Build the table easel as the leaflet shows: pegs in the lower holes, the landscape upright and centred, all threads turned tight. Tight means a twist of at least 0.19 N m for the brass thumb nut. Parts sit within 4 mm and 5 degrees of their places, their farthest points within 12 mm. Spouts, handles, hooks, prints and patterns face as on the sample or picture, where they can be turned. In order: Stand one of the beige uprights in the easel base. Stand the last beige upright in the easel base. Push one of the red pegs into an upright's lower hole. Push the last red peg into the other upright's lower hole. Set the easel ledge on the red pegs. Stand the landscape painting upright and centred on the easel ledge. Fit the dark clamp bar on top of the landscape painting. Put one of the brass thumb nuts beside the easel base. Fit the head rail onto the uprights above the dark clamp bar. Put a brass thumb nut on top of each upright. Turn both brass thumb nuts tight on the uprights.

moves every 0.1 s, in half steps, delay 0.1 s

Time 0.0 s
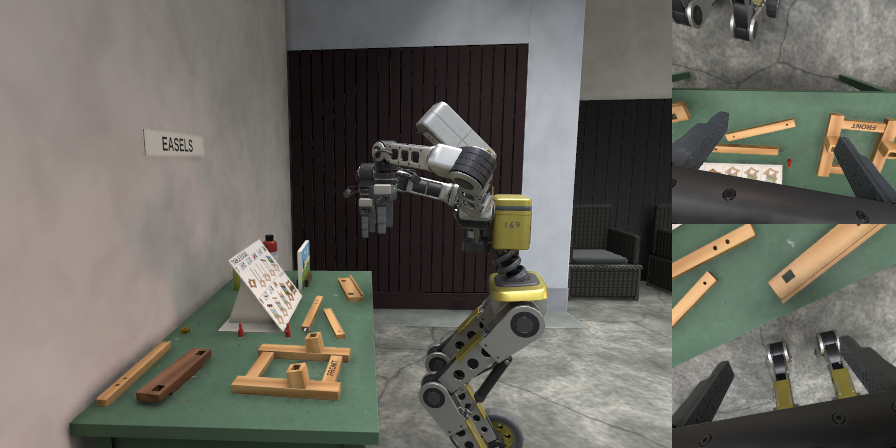C508 R529568639500600500528500596110e564524701 L535552563500600500472499404110e578508506

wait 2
L500500498
L500500496502496500500
L500502496504494500500
L500504494506494500500e509512490
L502504492508492498500
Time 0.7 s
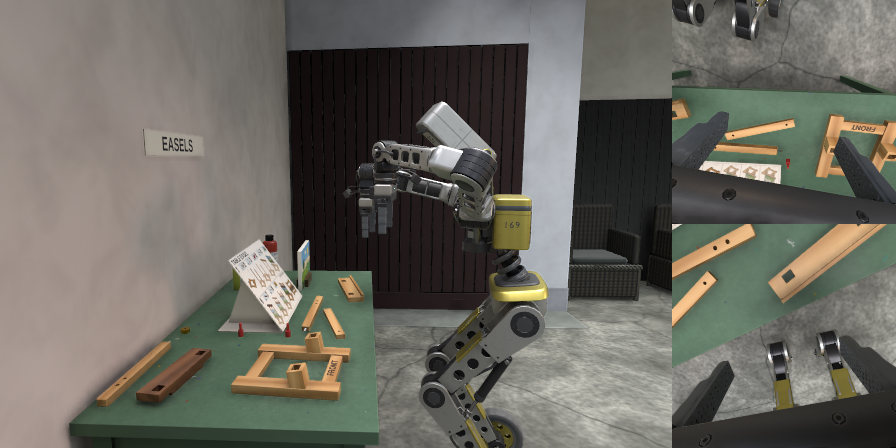C508 R529568639500600500528500596110e564524701 L535552562499600502475501403110e579510505

L502504492510490499500e513522487
L500506492510490499500e513524487
L502506494512490499500e511528487
L502508496514488497500
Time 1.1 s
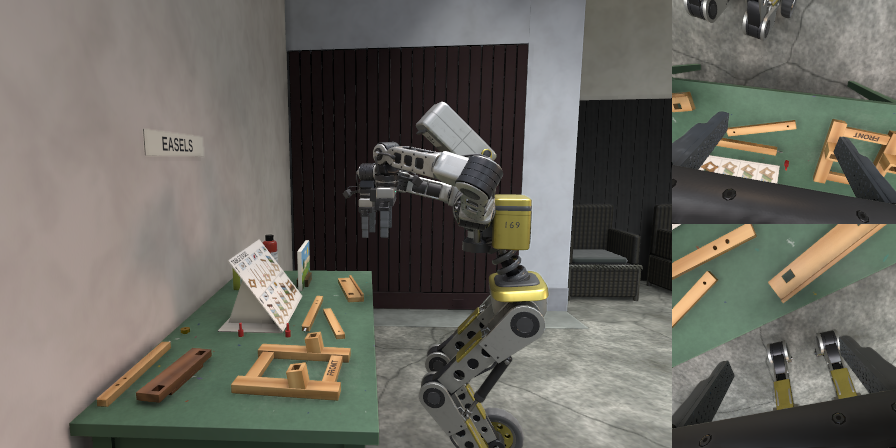C508 R529568639500600500528500596110e564524701 L535553560500600509482509402110e582516502

L502510500514488497500e505536486
L500512504516490497500e505536488
L502512508516492497500
L501512512516494495500
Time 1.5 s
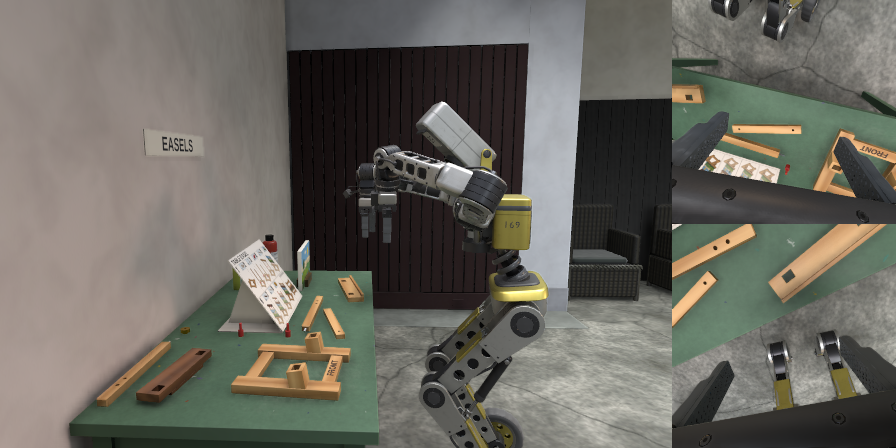C508 R529568639500600500528500596110e564524701 L535556561501598521491521403110e582525499

L501512520518496493500e486552493
L501512526518498493500e476554499
L498510532514500495500e472548502
L500508538514502495500e468540506
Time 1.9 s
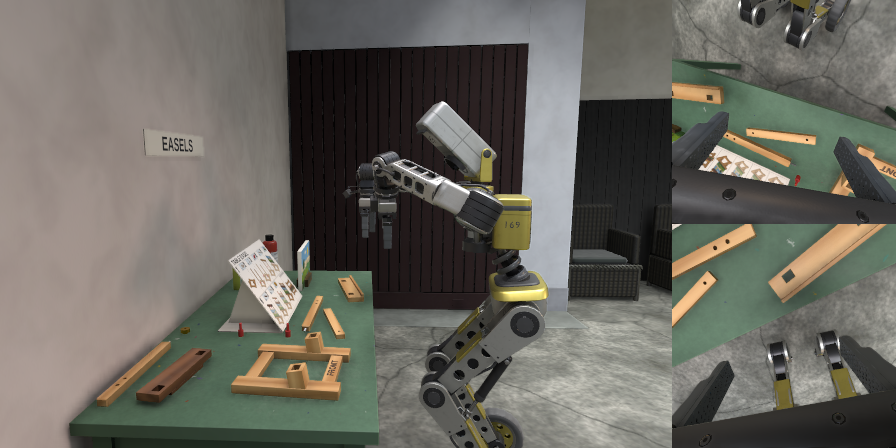C508 R529568639500600500528500596110e564524701 L536558565505594534494534406110e578536498

L502506542512504493500e463540512
Re502496500 L502504544510508495500e457532516
L501502548508510496500e453520517
L505496554506512496500e447516525
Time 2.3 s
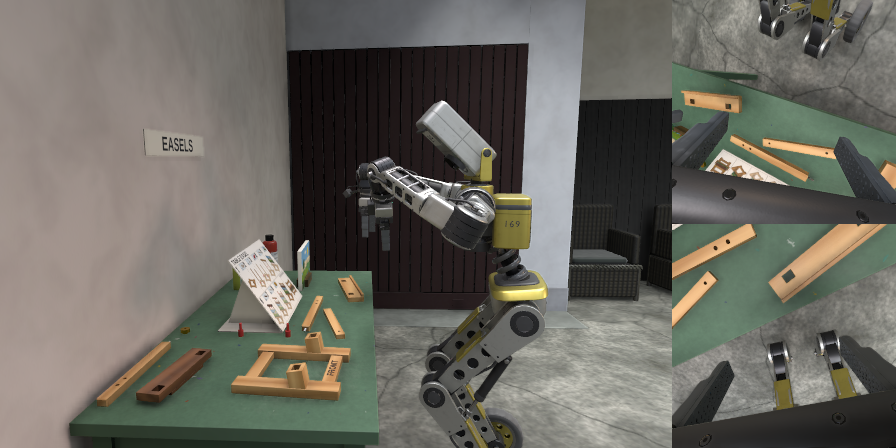C508 R529568639500600500528500596110e564524701 L536560574510590542492542410110e569543502

L507494554502512496500e444504527
L509496551498512498500e448496529
L509492547494512500500e448488531
Re500500500 L510492545492512502500e454478534
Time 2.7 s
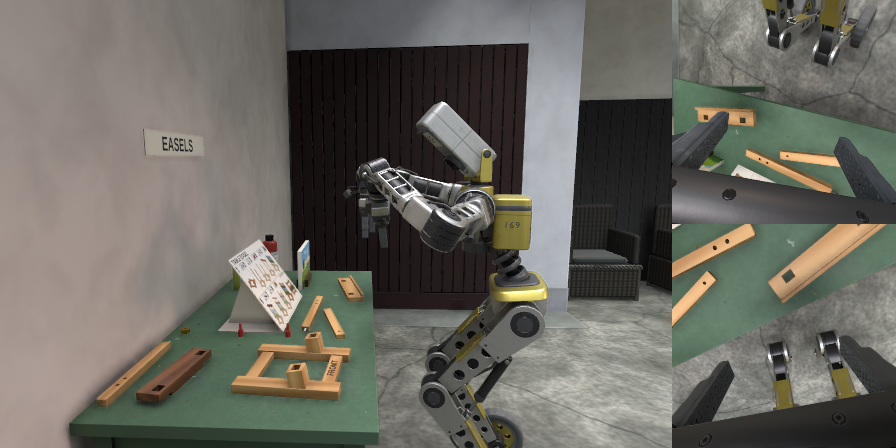C508 R529568639500600500528500596110e564523701 L537559586516590541485543411110e557542509

L510494541490510503500e460474532
L510494535488510505500e462470534
L510492531486510505500e466460534
L509494527484508507500e472456531
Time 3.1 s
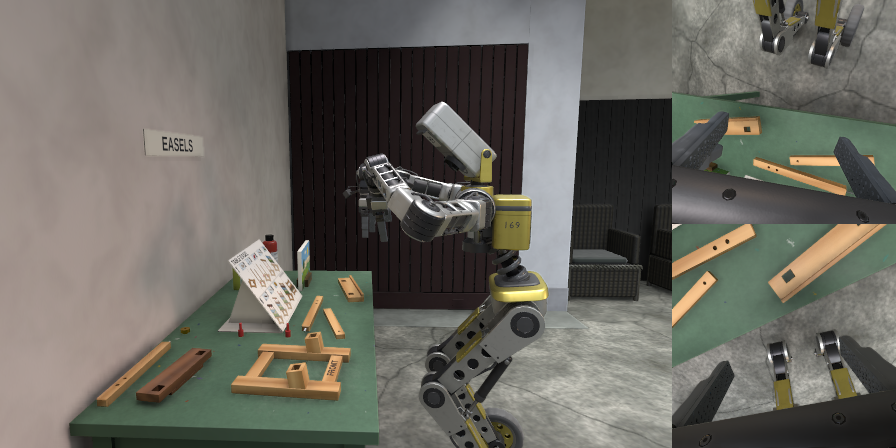C508 R529568639500600500528500596110e564524701 L540557595516594531476534409110e548535516

L507496520483504509500e478458529
L507496514483504509500e484456527
L505494512483502509500e489454525
L504494508483500509500e493456524
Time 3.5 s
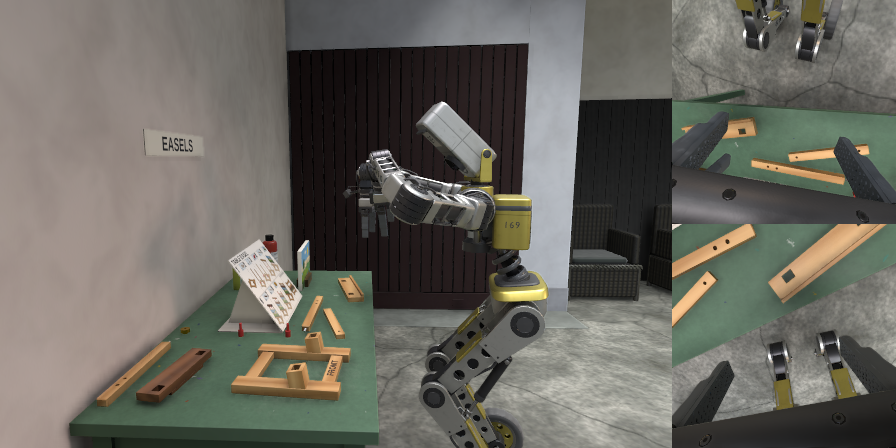C508 R529568639500600500528500596110e564524701 L541556599511598518471520406110e544525522

L502496506486500507500e497458522
L500498502486500507500e499462518
L498496502488498507500
L498496500490498507500e501472514
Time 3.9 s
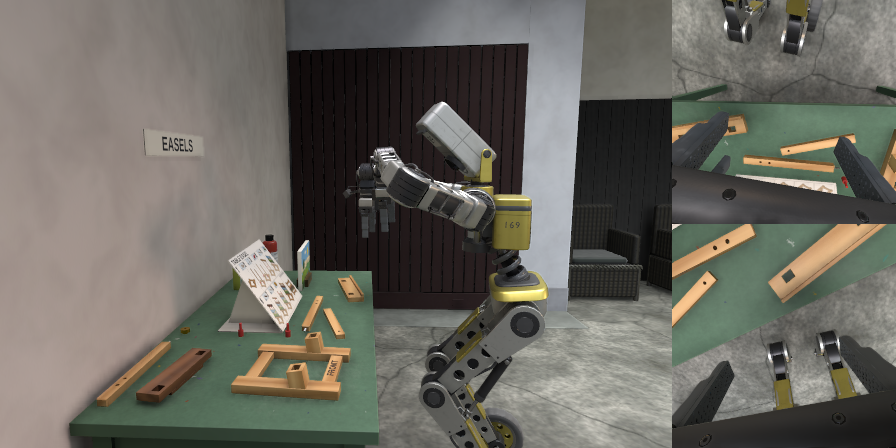C508 R529568639500600500528500596110e564524701 L541555600505600506471508405110e544517527

L498498498492498508500
L500498498494498506500e506480506
hold
L500498500498500502500
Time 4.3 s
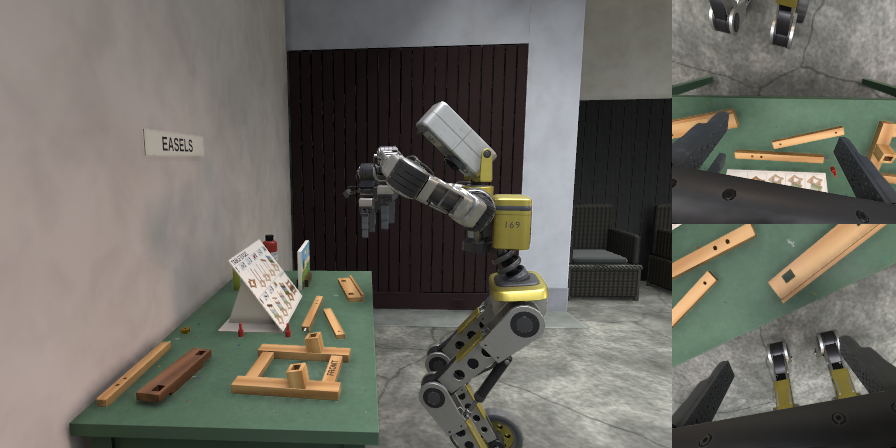C508 R529568639500600500528500596110e564524701 L541555600500600501472501404110e545513528

L500500500
hold
hold
R504500508 L492508502502494498460
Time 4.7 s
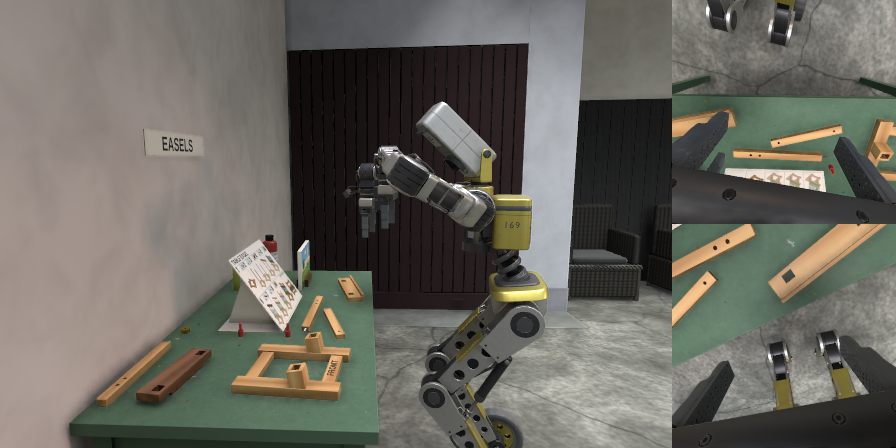C508 R529568639500600500528500596110e564524701 L541555600500600500472500404110e544513529

R511500519 L484518503504486498460
R520500537 L469534508506474498460
R527498554 L455548512510464497464
R534498570 L441562515514454495500
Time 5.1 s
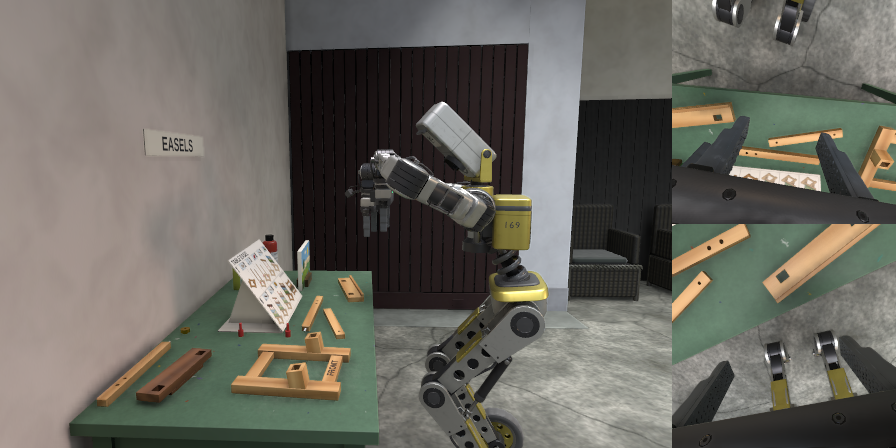C508 R532568645500600500528500596110e567524709 L536560601501600504486504401055e543517528

R542498580 L433570516516446493500e494530492
R545498587 L431574518517442491500
R545498589 L431574518517442491500
R545498587 L431576518515442489500
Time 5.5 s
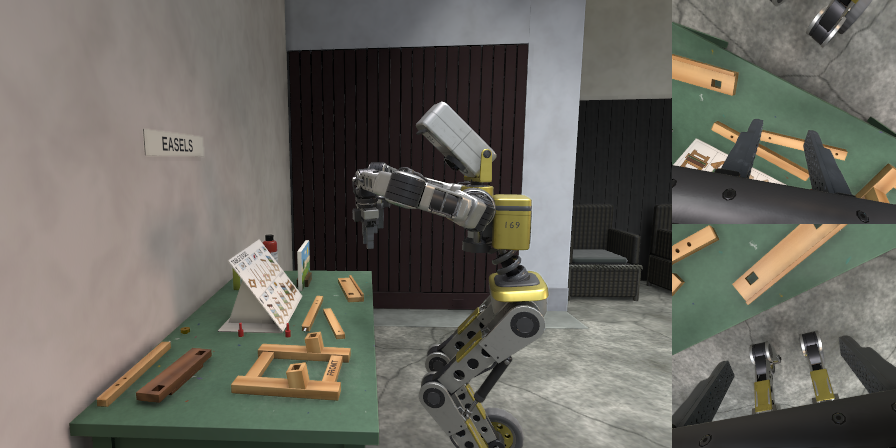C508 R541568663500600500528500596110e579526726 L522576604503599517527515405044e541524527

R546496583 L429576518515442487500
R538498574 L429574518515444485500
R531498562 L429574518515444483500
R522498541 L431574518515444481500e481536523
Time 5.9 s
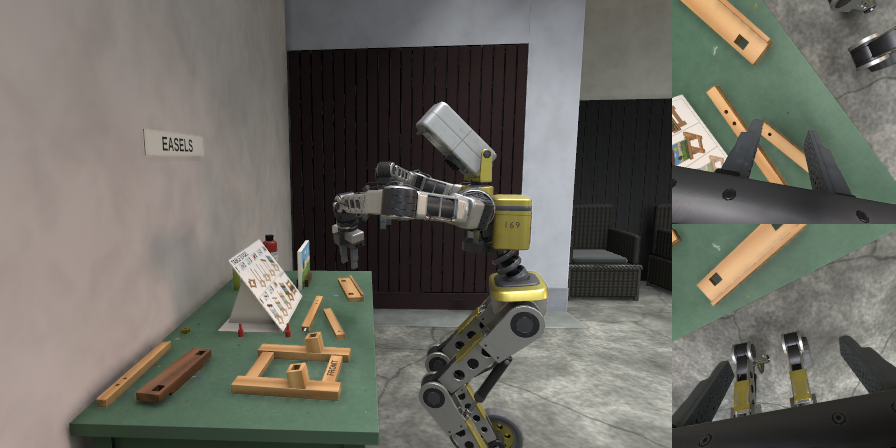C508 R550567680500600500528500596110e592529738 L506592608504596529566519427044e537533530

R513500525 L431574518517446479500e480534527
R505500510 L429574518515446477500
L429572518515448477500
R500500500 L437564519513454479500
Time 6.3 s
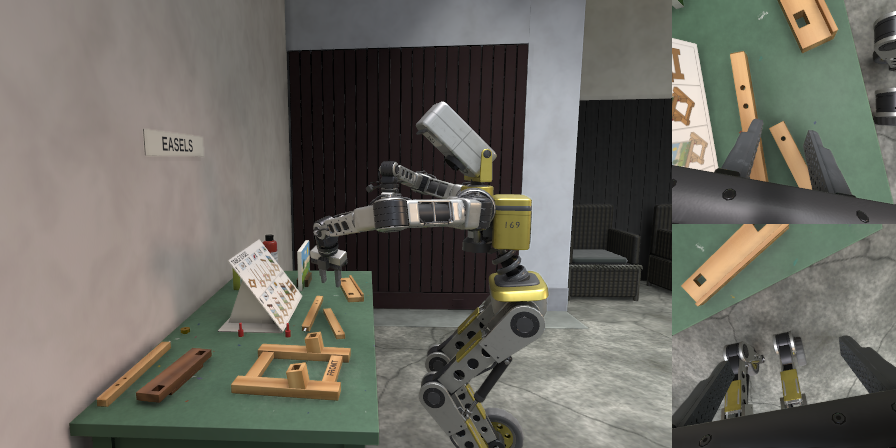C508 R553567685500600500528500596110e595530740 L491609612506591541592511462044e533542537

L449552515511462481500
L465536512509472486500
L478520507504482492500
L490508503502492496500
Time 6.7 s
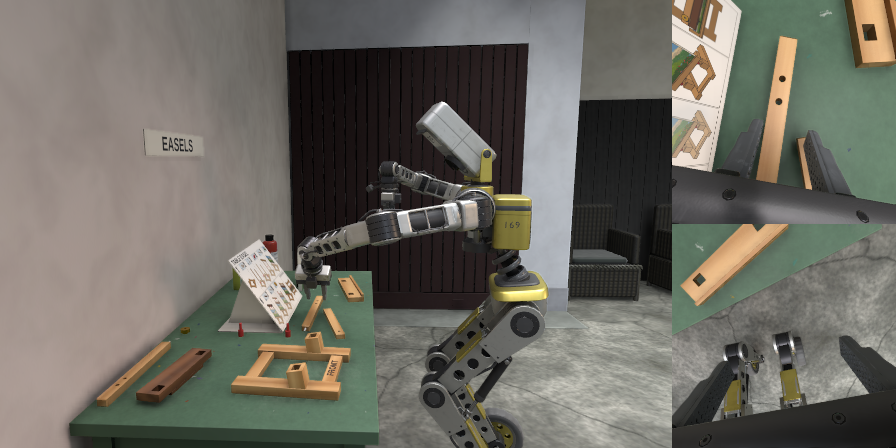C508 R553567685500600500528500596110e595530740 L481619614506587549599500487044e531549544

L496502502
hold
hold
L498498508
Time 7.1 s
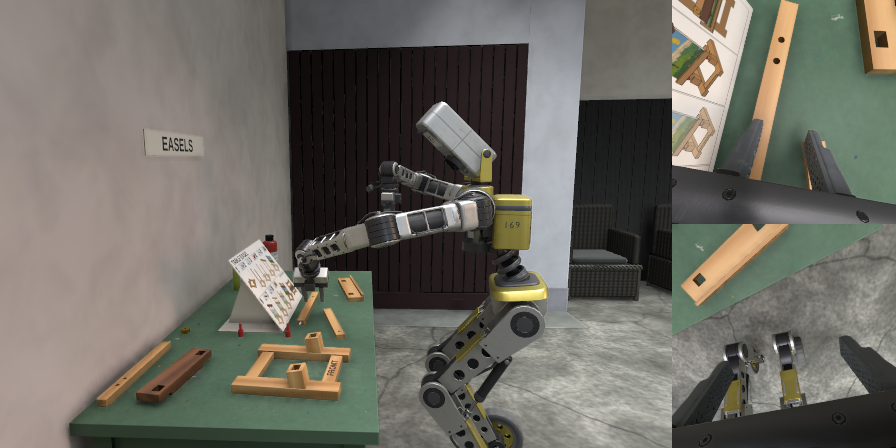C508 R553567685500600500528500596110e595530740 L480620615506587550599500489044e530550544

L495498516
L492498530
L488500539
L486500543
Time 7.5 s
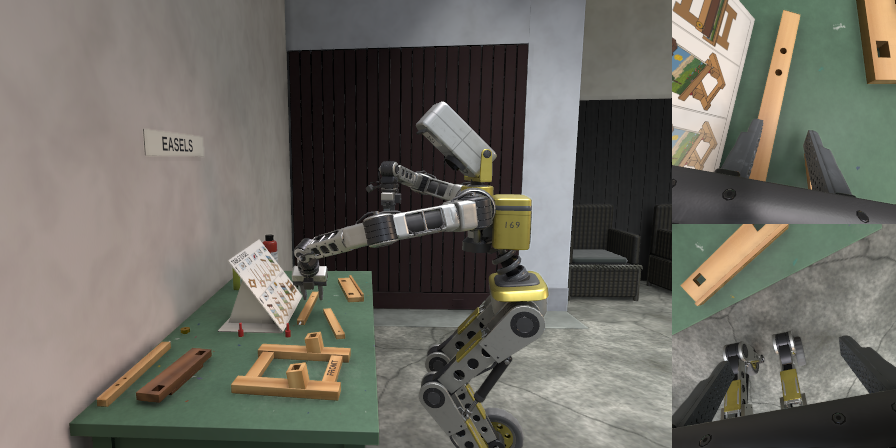C508 R553567685500600500528500596110e595530740 L479619621506587550599500489044e529550550

L488500541
L490498534
L493500522
L495500510
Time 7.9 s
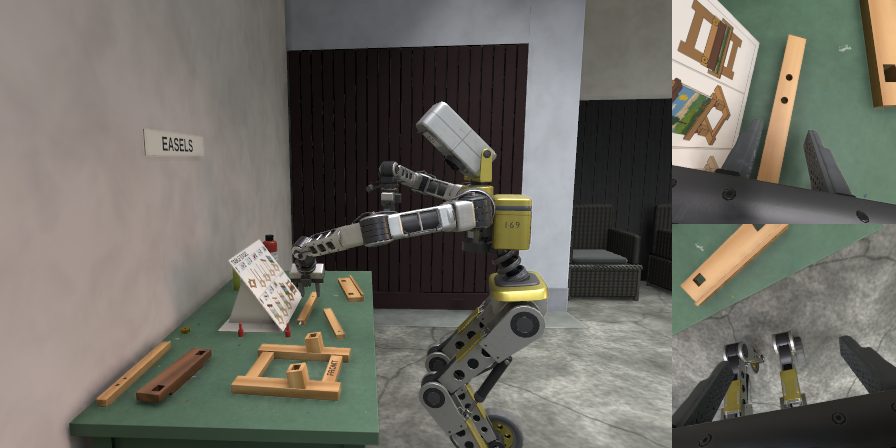C508 R553567685500600500528500596110e595530740 L476619628506587550599500489044e527551557

hold
hold
L500504502
L500510506
L501520512
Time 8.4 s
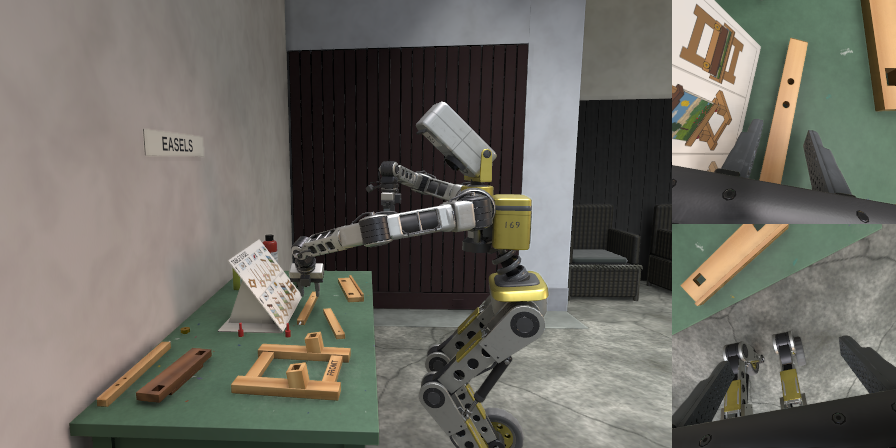C508 R553567685500600500528500596110e595530740 L476620628506587550599500489044e527552558

L501528516
L501532516
L501530516
L501522510
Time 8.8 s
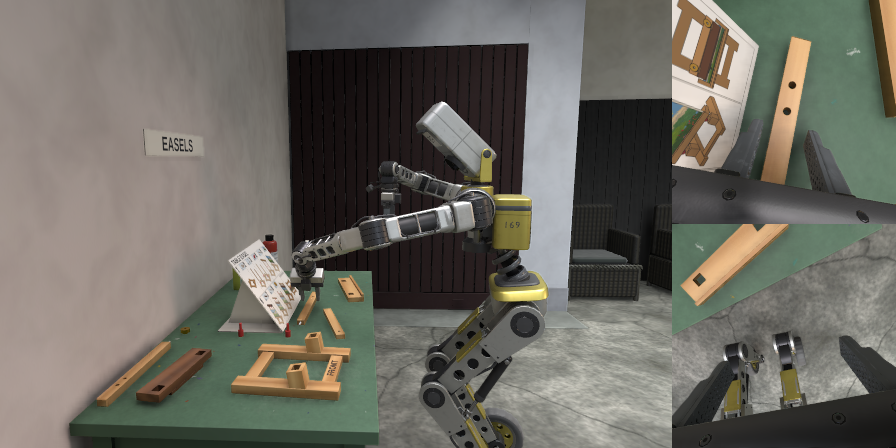C508 R553567685500600500528500596110e595530740 L476626632506587550599500489044e527556563

L500512506500500502460
L500504502500500502460
L500502502500500500460e498494506
L500500500500500500490
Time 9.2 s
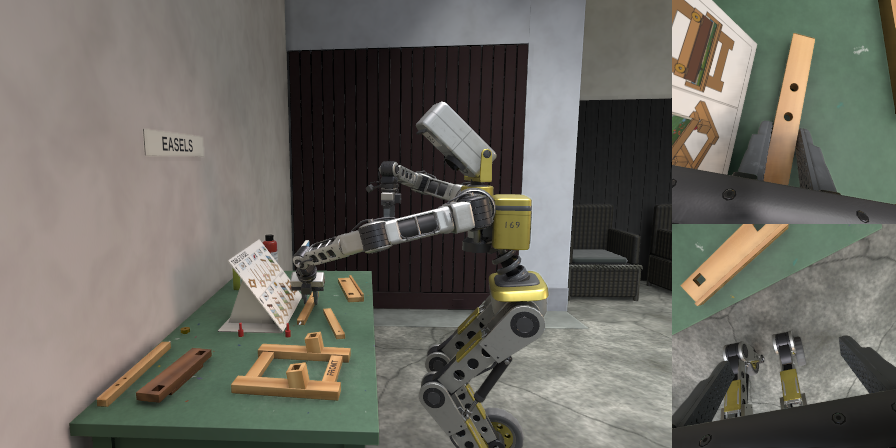C508 R553567685500600500528500596110e595529740 L476628633505587550599500489023e527557564

L500500500500500500490
L500500500500500500490
L500498500
L500488500
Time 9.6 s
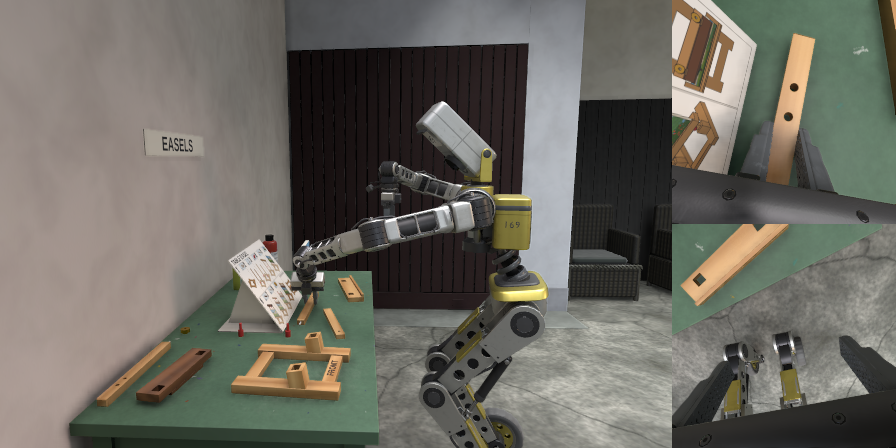C508 R553567685500600500528500596110e595530740 L476628633505587550599500489023e527556564

L500474500
L498460500500504504500
L498448498497510510500
L498440498495518520500
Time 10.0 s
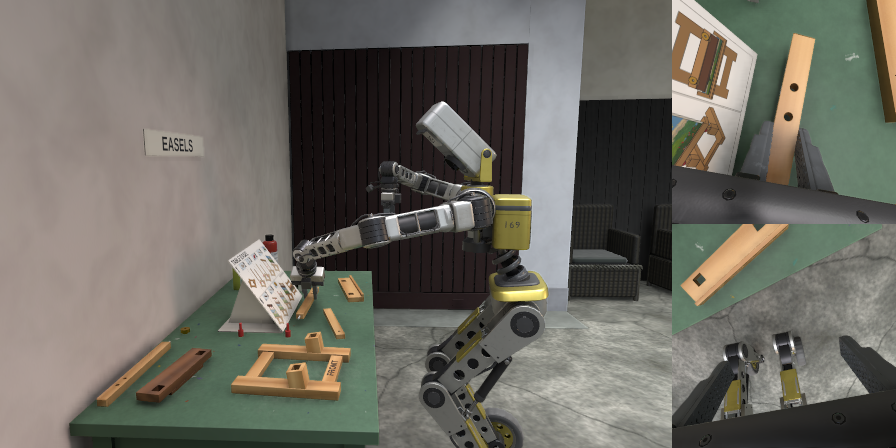C508 R553567685500600500528500596110e595529740 L476620633504587549599504485023e527551561

L496438498492526528500
L494438498490536536500
Re500500500 L494440498488542541500e501448482
L496440498486544543500
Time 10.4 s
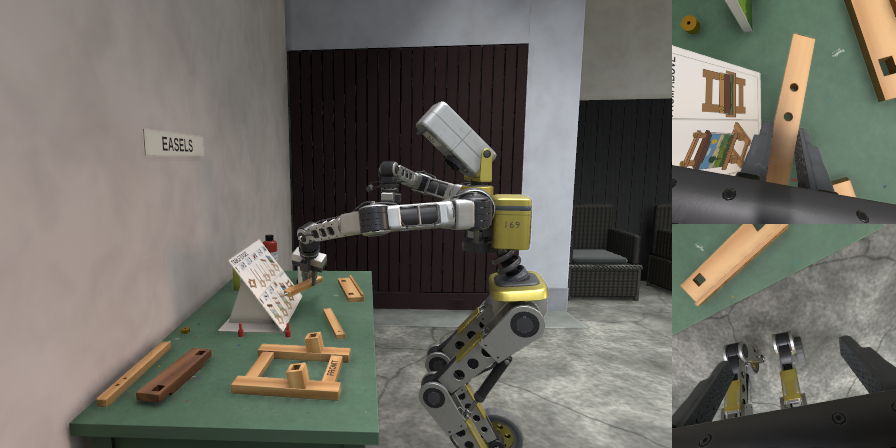C508 R553567685500600500528500596110e595529740 L475607632492590543588527460023e527541557

L494440498482544541500
L494440498480544541500
L494440498478542539500
L496446496480538533500
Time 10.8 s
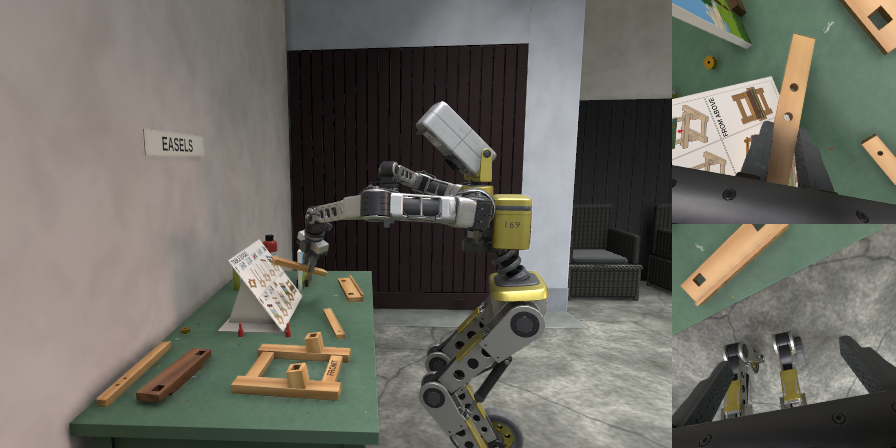C508 R553567685500600500528500596110e595530740 L474593632477591534558541430023e528531555

L496454498482532527500e506464500
L496468498487522519500
L498480500491514512500
L500492500496506506500
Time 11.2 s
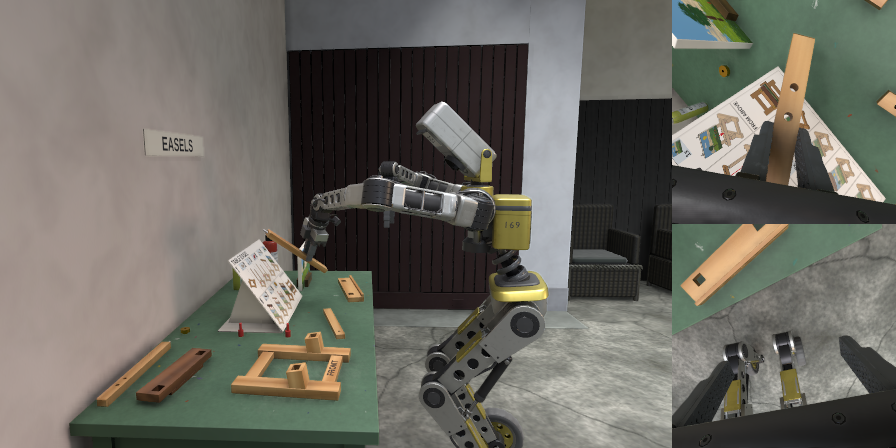C508 R553567685500600500528500596110e595530740 L473586631469590530537540417023e529526555

hold
hold
hold
B500500504
B501500514
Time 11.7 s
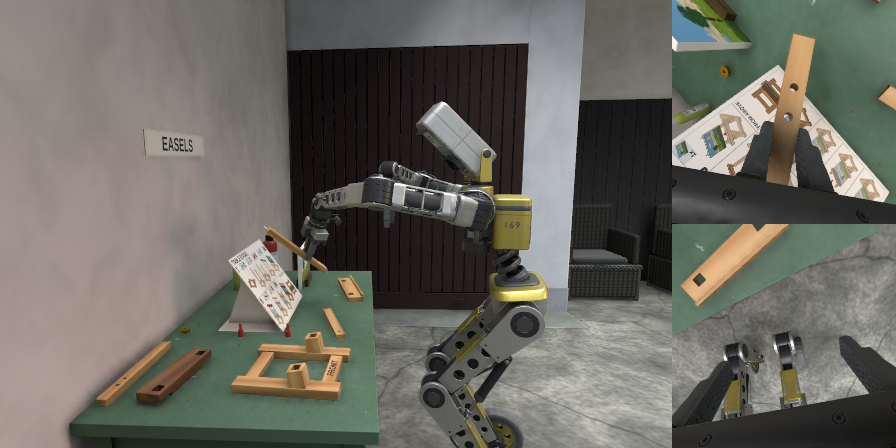C508 R552567685500600500528500596110e595530740 L473586631468590529537540416023e529525554

B503500529
L498500496 B504500544
R498500498 B505500555
B506500564
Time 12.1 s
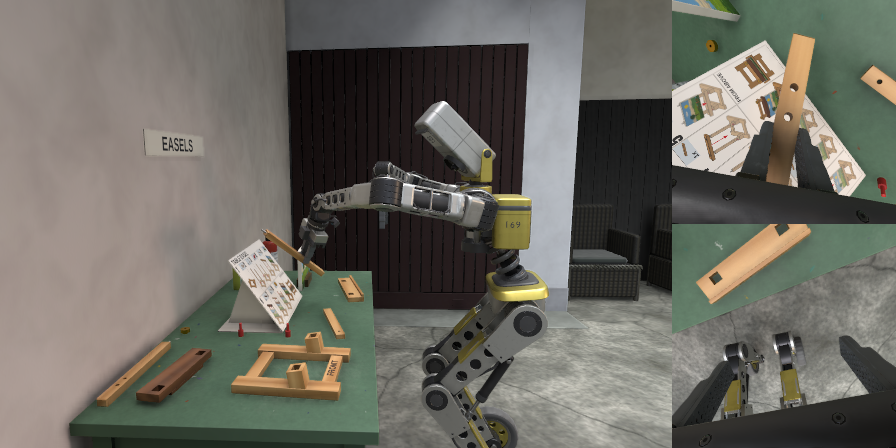C508 R543567675500600500516500599110e579530735 L471586612465590525547540422023e536526543

B506501569
L500500498 B506501570
B506500568
R500500500 B506500562
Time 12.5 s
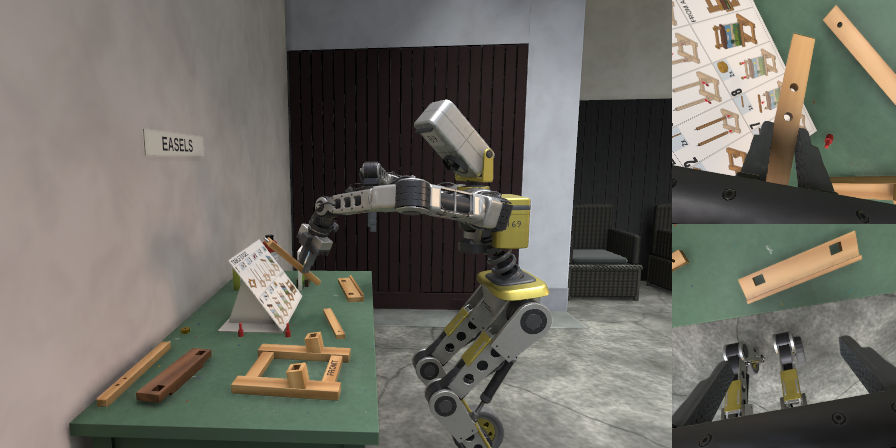C508 R531567656500600500495500600110e553530723 L474586579460590518562541433023e552526526

B505500552
L499500502 B503500540
B502500527
R501500503 B501500512
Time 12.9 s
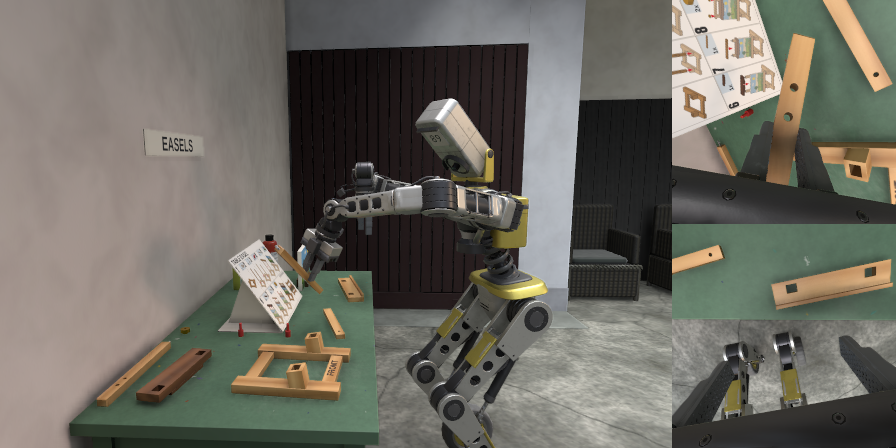C508 R525567644500600500482500598110e538530713 L479586560458590512571541442023e563526517

R501500503 L498498503
L500498504
hold
hold
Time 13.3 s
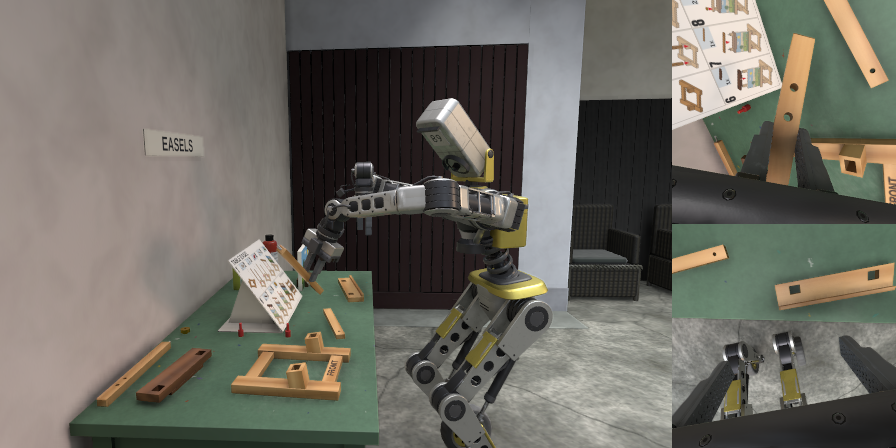C508 R525567644500600500482500598110e538530713 L479586560458590512571540442023e563526517

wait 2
R500504500 L500504500
R500516500e500516500 L500516500e500516500
R500532500e500532500 L500532500e500532500
R500540500e500540500 L500540500e500540500
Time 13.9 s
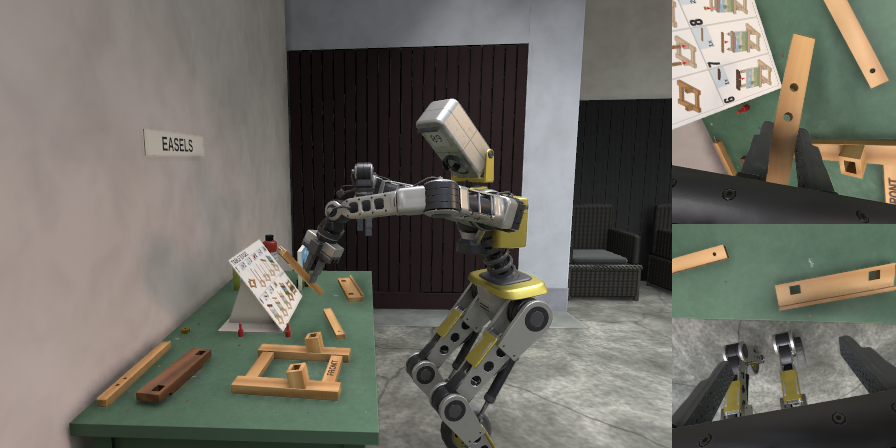C508 R525570644500600500482500598110e538533713 L479589560458590512571540442023e563529517

R500538500e500540500 L500536500e500538500
R500526500e500530500 L500526500e500528500
R500510500
hold
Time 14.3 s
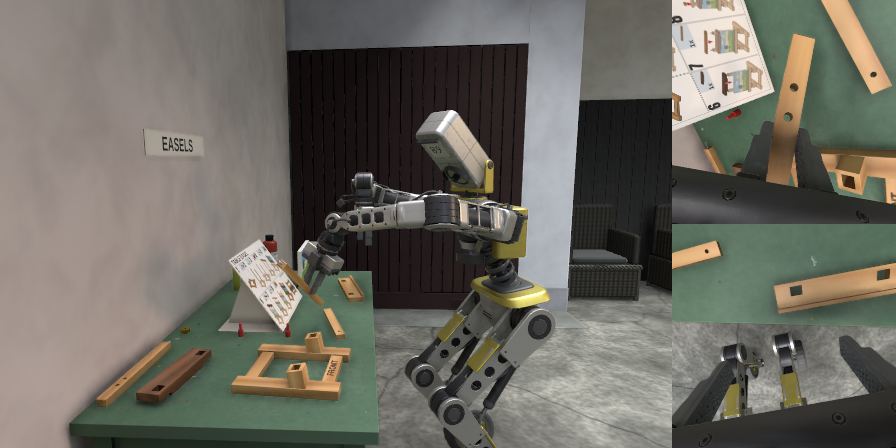C508 R525577644500600500482500598110e538539713 L479596560458590512571540442023e563535517

hold
hold
hold
L501498494496506502500
L501494487493512508500
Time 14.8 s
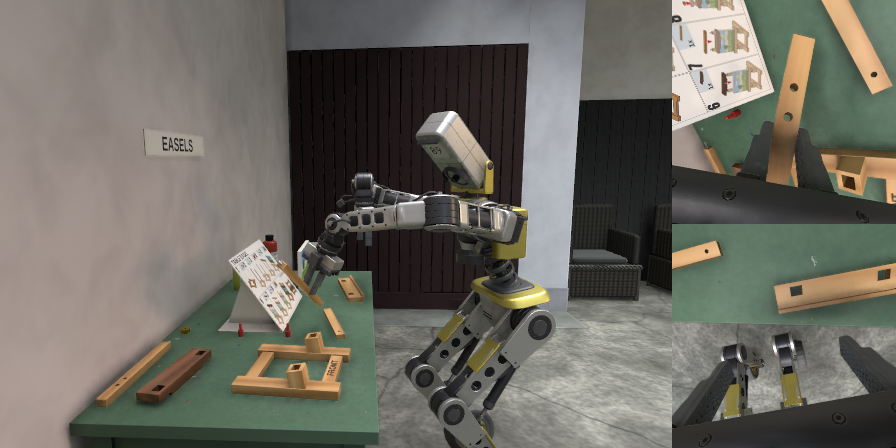C508 R525576644500600500482500598110e538539713 L479595560458590512570540442023e563535517

L501486470488520514500
L500480456482530519500
L498472443477540524500
L497468433472544528500
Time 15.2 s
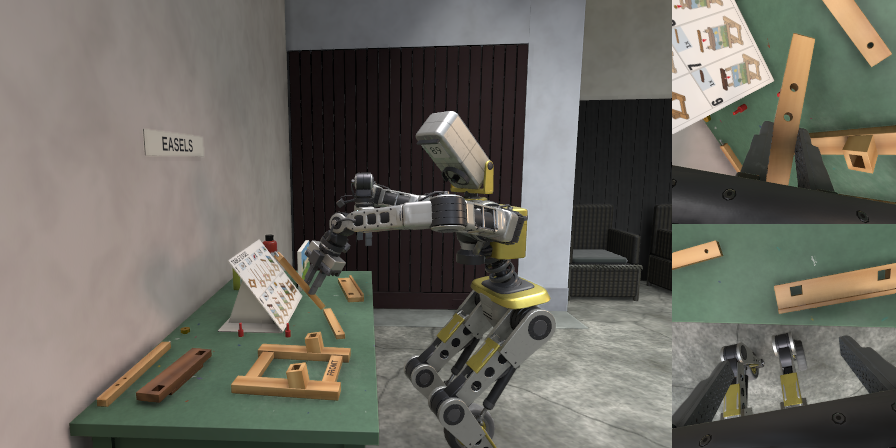C508 R525576644500600500482500598110e538539713 L479592553450586511553540425023e569535510

L495468430469544530500
L495470430467544529500
L496478435465542528500e547502467
L498486443464540530500
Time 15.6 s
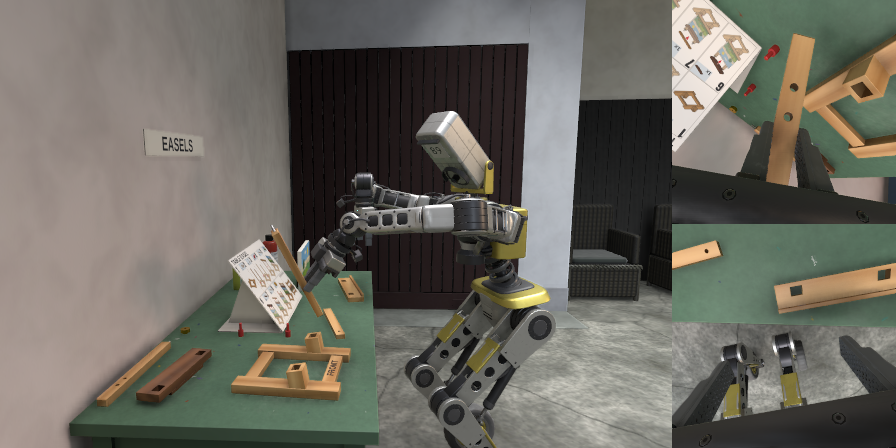C508 R525576644500600500482500598110e538539713 L478585538436576511516527405023e579536502

L499494453468536528500
L502504464472530521500
L502506476479520516500
L503504488488512509500
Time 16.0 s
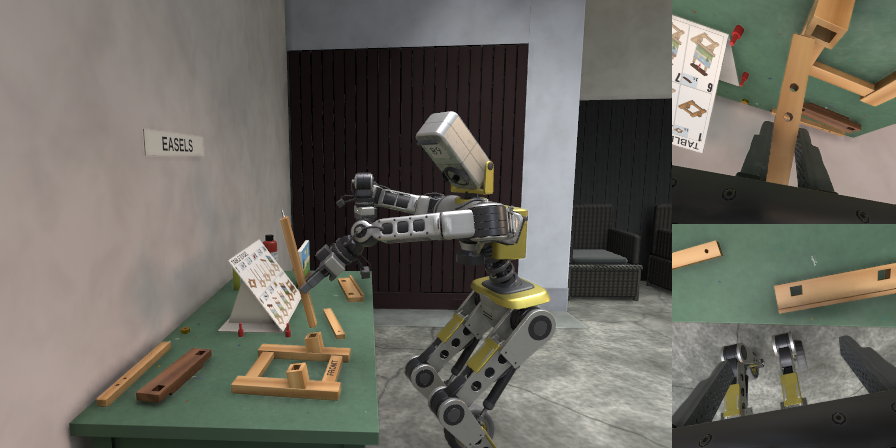C508 R525576644500600500482500598110e538539713 L478585528426566512489505401023e586539497

L502504497494506503500
L500502500
hold
hold
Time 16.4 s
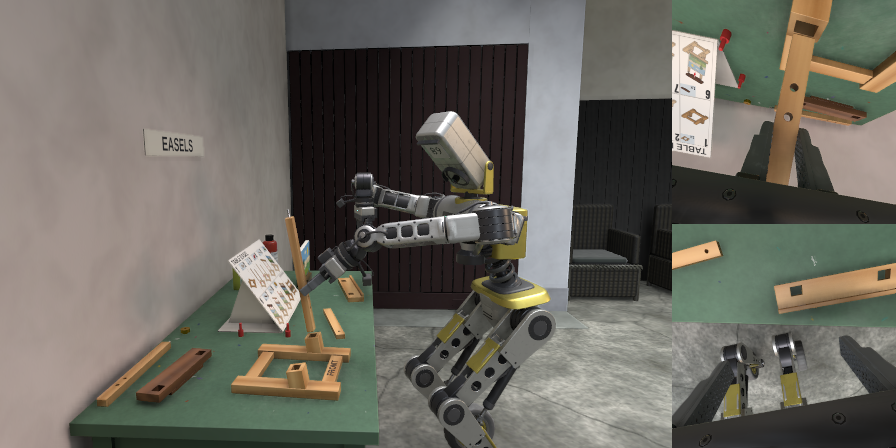C508 R525576644500600500482500598110e538539713 L478586528424564512485500401023e587539497

L500500500
L501502498
L503506499500502500500
L503510499
L503514499
L504516500
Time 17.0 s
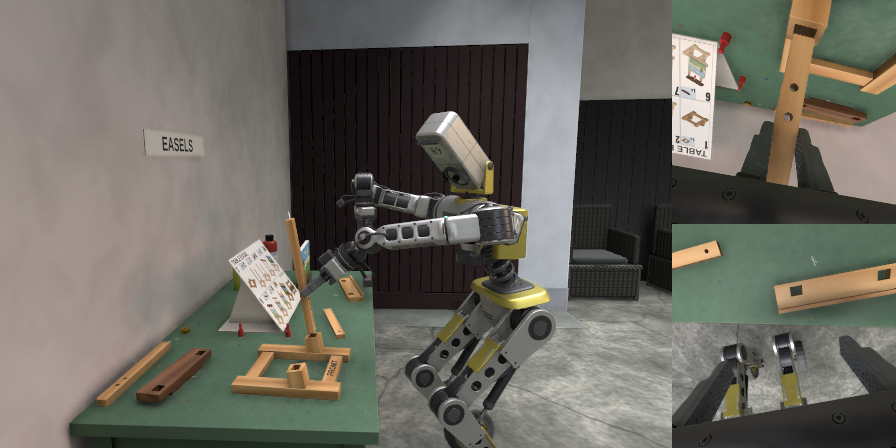C508 R525576644500600500482500598110e538539713 L479588527425565513484500401023e587540496

L504516500
L503516499
L503518499
L503522499
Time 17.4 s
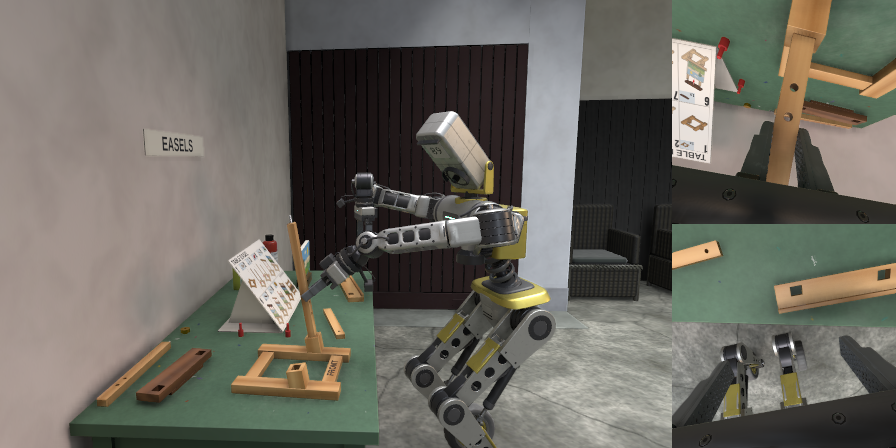C508 R525576644500600500482500598110e538539713 L479589527424564512483500401023e587541496

L503524499
L501524498
L501524498
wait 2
L501526498
L503528499
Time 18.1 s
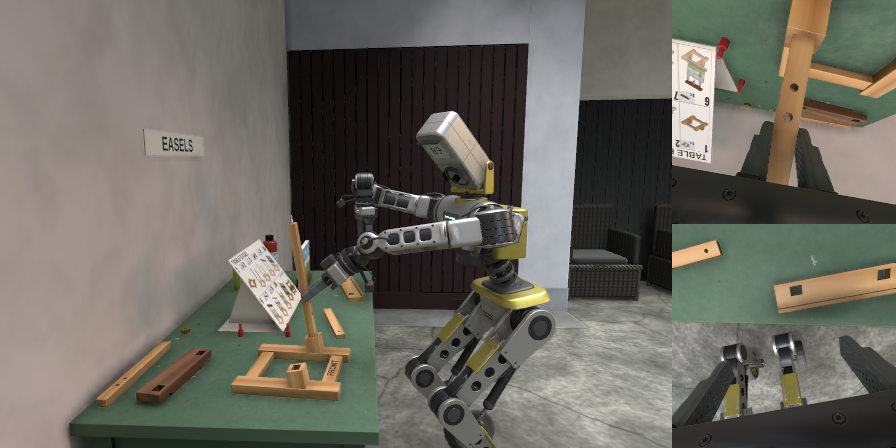C508 R525576644500600500482500598110e538539713 L479589527424563512483499401023e588542496

L503532499
L504534498
L504536498
L504538498
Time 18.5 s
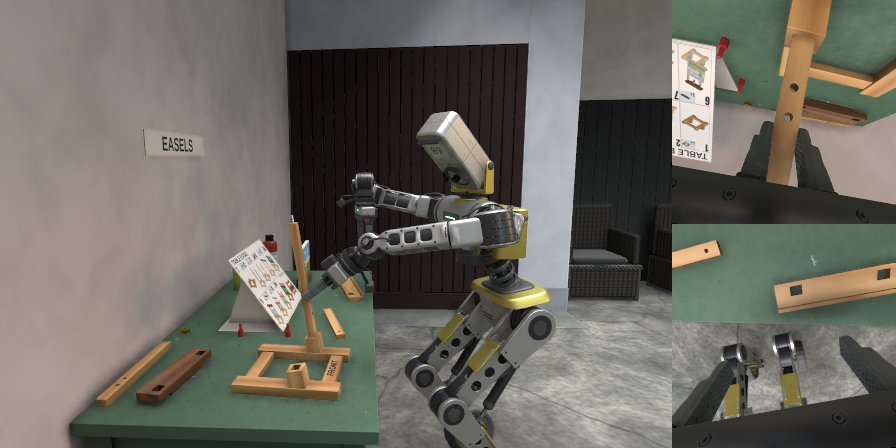C508 R525576644500600500482500598110e538539713 L480589527423562512483499401023e588542496

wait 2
L501540498
L503542499
L504546498
L504548498
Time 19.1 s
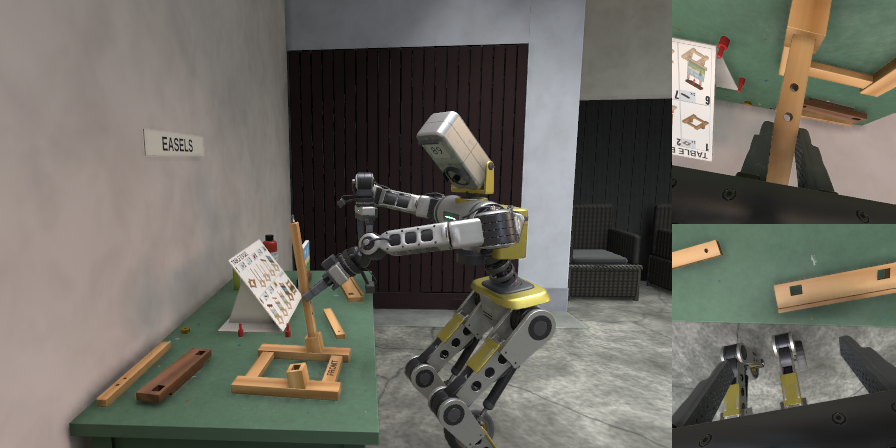C508 R525576644500600500482500598110e538539713 L480589527422562512483499401023e588542496

L504550498
L504552498
hold
hold
L504554498501500491500
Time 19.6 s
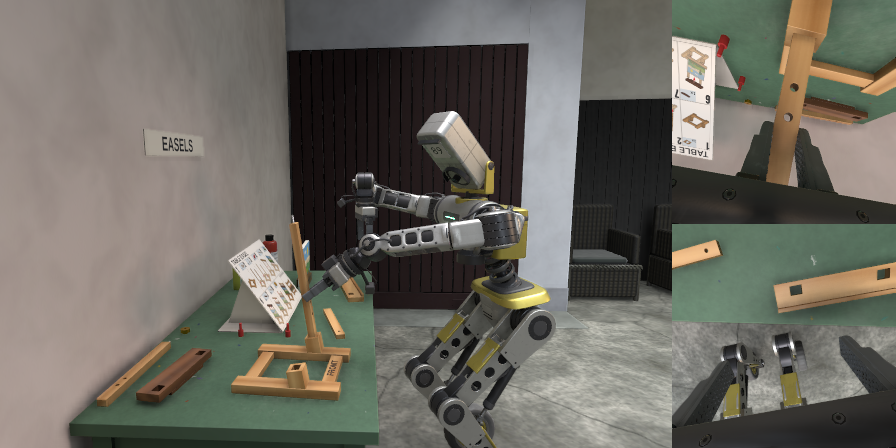C508 R526576644500600500482500598110e538539713 L480589528422561513483499401023e588542495

L506556497
L506558497501500491500
L506562497
L506564497
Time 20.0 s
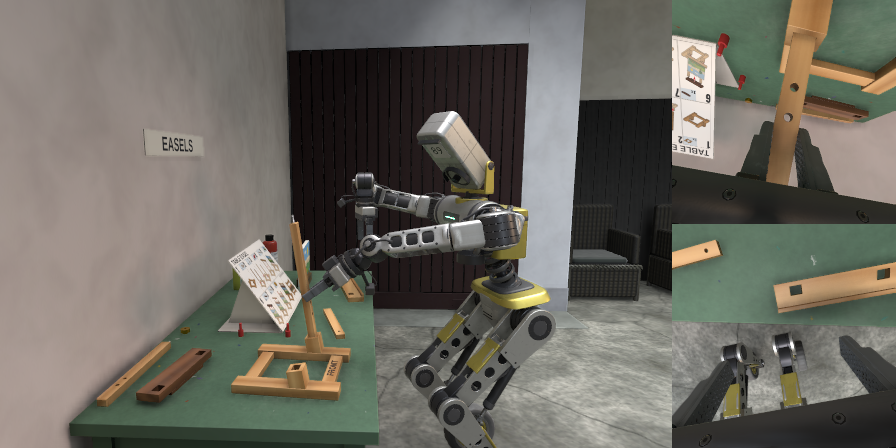C508 R526576644500600500482500598110e538539713 L480589528421559513483499401023e589543495

L506564497502500489500
hold
hold
L507566495
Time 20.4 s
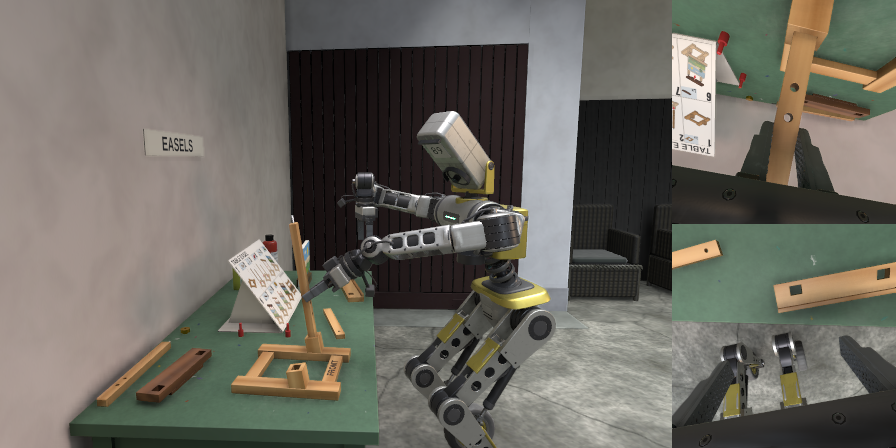C508 R526576644500600500482500598110e538539713 L479590528420558513483499401023e589544495

L509568496500498488500
L509572496502498489500
L509572496502500489500
L509568496502500489500
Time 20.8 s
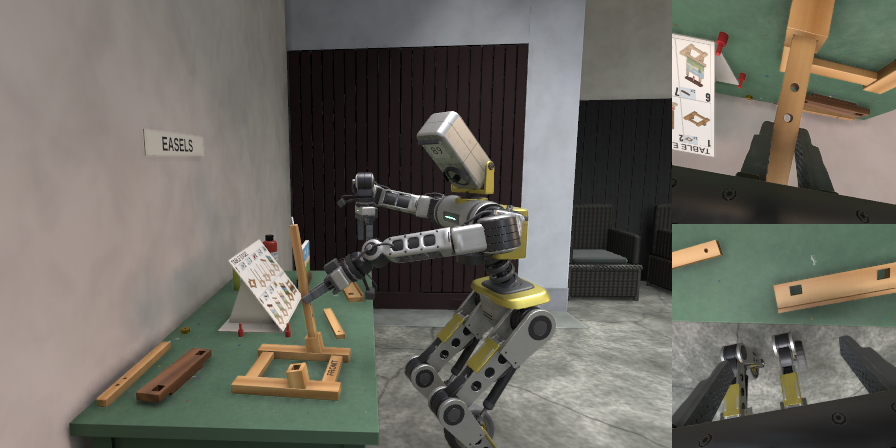C508 R526576644500600500482500598110e538539713 L480591528418556513483499401023e590545495

L509568496502500489500
hold
hold
L509568496
L509570496
